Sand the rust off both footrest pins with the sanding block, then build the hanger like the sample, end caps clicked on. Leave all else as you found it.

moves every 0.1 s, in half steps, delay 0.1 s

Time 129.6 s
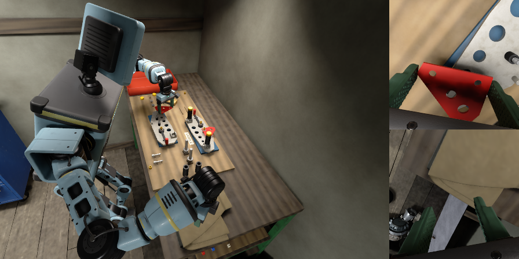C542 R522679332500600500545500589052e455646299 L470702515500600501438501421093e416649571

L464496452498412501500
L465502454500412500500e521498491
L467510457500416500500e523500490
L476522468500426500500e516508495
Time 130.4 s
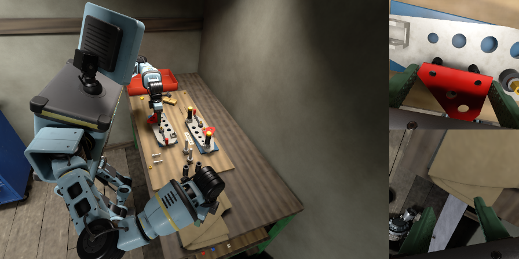C542 R522679332500600500545500589052e455646299 L459707501500600501536501407093e423651569

L500500500
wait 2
L500510500500498500500
L500522500
L500526500
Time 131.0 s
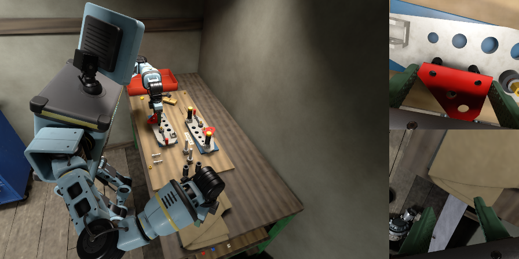C542 R522679332500600500545500589052e455646299 L459708501500600501537501407093e422652569

L500522500
L500514500
hold
hold
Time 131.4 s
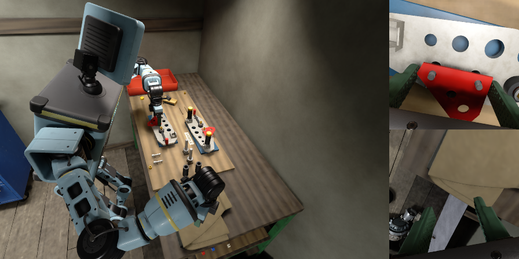C542 R522679332500600500545500589052e455646299 L458712501500600501537501407093e422654568

L500502500500500500514
hold
hold
hold
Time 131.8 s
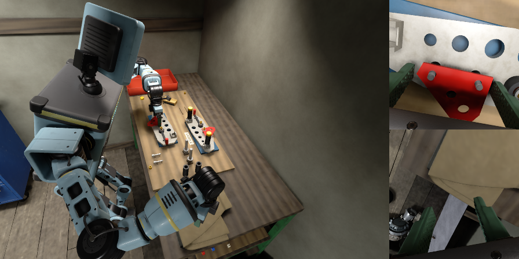C542 R522679332500600500545500589052e455646299 L458713501500600501537501407107e422654568

hold
hold
L500470503
L499442508500504500500
L491432532500522500500
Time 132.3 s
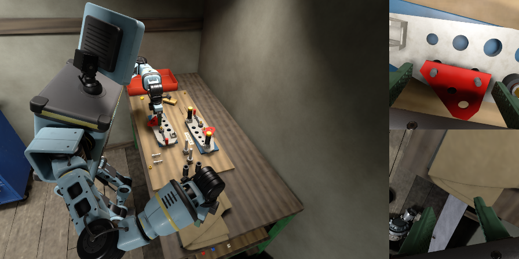C542 R522679332500600500545500589052e455646299 L459708501500600501537501407107e422653569

L482436556500542500460
L475458577500558500460
L474482585501566502460
L474502588501570502460
